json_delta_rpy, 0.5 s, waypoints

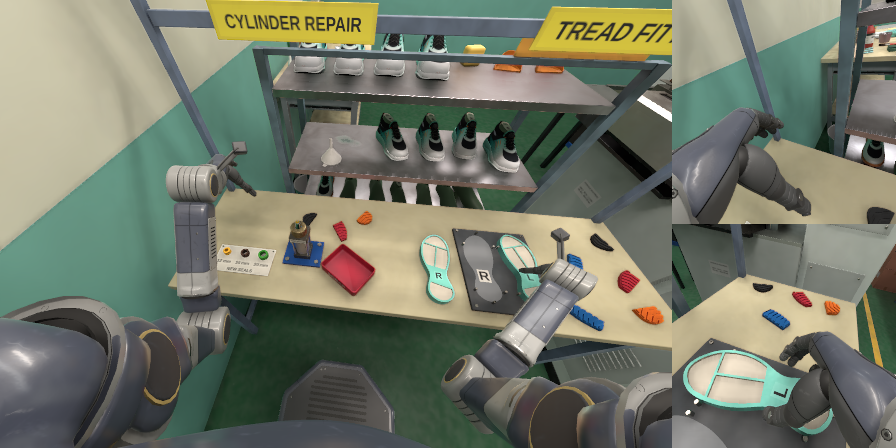R 475 -558 889, 48 2 -87, 2 -100 -1, 66, tips 15 6 125, 23 87 125, 6 87 125, -10 41 64, -21 39 58. L 570 333 1080, 48 -19 -86, -68 -70 -22, 96, tips 15 12 123, 21 -106 124, 4 -106 125, -13 -107 122, -28 -104 102. Base. Camera 108 8 1506, 61 7 -79, 12 -99 0

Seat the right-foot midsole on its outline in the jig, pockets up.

{"right": {"position": {"x": -12.9, "y": 160.5, "z": 17.9}, "rotation": {"roll": 0.1, "pitch": 2.9, "yaw": -0.6}, "grip": 0.74, "thumb": {"thumb_x": 0.0, "thumb_y": -2.0, "thumb_z": 0.0}, "index": {"index_x": 1.0, "index_y": 3.0, "index_z": 0.0}, "middle": {"middle_x": 0.0, "middle_y": 3.0, "middle_z": 0.0}, "ring": {"ring_x": 0.0, "ring_y": -1.4, "ring_z": 1.9}, "little": {"little_x": 0.0, "little_y": -0.1, "little_z": 1.7}}, "left": {"position": {"x": -0.1, "y": 0.2, "z": 0.1}}}
